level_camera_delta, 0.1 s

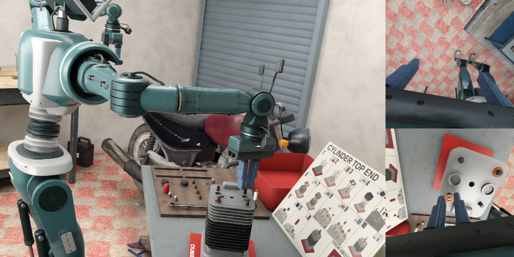R 178 383 959, 1 100 0, -88 1 -47, 16. L -335 220 1822, 0 100 0, 57 0 -82, 110. Base. Camera 592, 3 26 97, 99 -12 0

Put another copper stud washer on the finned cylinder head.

R500506500500500500484 L500500500 B500500500
